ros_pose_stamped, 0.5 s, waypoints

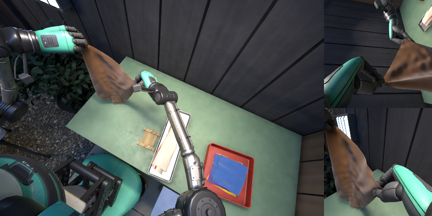R 537 -51 1000, -13 61 -78, 87 44 20, 0, tips 14 41 125, 20 51 126, 3 47 126, -12 47 122, -27 49 110. L 508 136 1151, 73 11 -67, -36 90 -25, 0, tips 12 -43 124, 23 -47 124, 4 -51 126, -13 -47 122, -28 -48 109. Base. Camera 238 -305 1560, 41 15 -90, 45 -89 5
right_pose: {position: {x: 0.5366, y: -0.0509, z: 1.0000}, orientation: {x: -0.466, y: -0.820, z: -0.250, w: 0.220}}
right_gripper: {position: 0.0000}
right_thumb: {thumb_x: 0.0138, thumb_y: 0.0408, thumb_z: 0.1249}
right_index: {index_x: 0.0200, index_y: 0.0507, index_z: 0.1257}
right_middle: {middle_x: 0.0035, middle_y: 0.0475, middle_z: 0.1257}
right_ring: {ring_x: -0.0122, ring_y: 0.0472, ring_z: 0.1219}
right_little: {little_x: -0.0272, little_y: 0.0493, little_z: 0.1095}
left_pose: {position: {x: 0.5084, y: 0.1356, z: 1.1510}, orientation: {x: -0.221, y: 0.887, z: -0.039, w: 0.403}}
left_gripper: {position: 0.0000}
left_thumb: {thumb_x: 0.0117, thumb_y: -0.0433, thumb_z: 0.1239}
left_index: {index_x: 0.0228, index_y: -0.0467, index_z: 0.1245}
left_middle: {middle_x: 0.0036, middle_y: -0.0507, middle_z: 0.1265}
left_ring: {ring_x: -0.0126, ring_y: -0.0473, ring_z: 0.1218}
left_little: {little_x: -0.0280, little_y: -0.0485, little_z: 0.1094}
base: {forward: 0.0000, left: 0.0000, turn_left: 0.000}

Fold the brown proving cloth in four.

right_pose: {position: {x: 0.5375, y: -0.0718, z: 1.0244}, orientation: {x: -0.512, y: -0.824, z: -0.221, w: 0.099}}
right_thumb: {thumb_x: 0.0176, thumb_y: 0.0642, thumb_z: 0.1150}
right_index: {index_x: 0.0194, index_y: 0.0366, index_z: 0.1201}
right_middle: {middle_x: 0.0047, middle_y: 0.0406, middle_z: 0.1222}
right_ring: {ring_x: -0.0122, ring_y: 0.0474, ring_z: 0.1218}
right_little: {little_x: -0.0271, little_y: 0.0493, little_z: 0.1095}
left_pose: {position: {x: 0.5168, y: 0.1447, z: 1.1289}, orientation: {x: -0.161, y: 0.886, z: -0.020, w: 0.434}}
left_gripper: {position: 0.0006}
left_thumb: {thumb_x: 0.0172, thumb_y: -0.0646, thumb_z: 0.1147}
left_index: {index_x: 0.0191, index_y: -0.0348, index_z: 0.1191}
left_middle: {middle_x: 0.0047, middle_y: -0.0414, middle_z: 0.1218}
base: {forward: 0.0001, left: -0.0001, turn_left: 0.000}
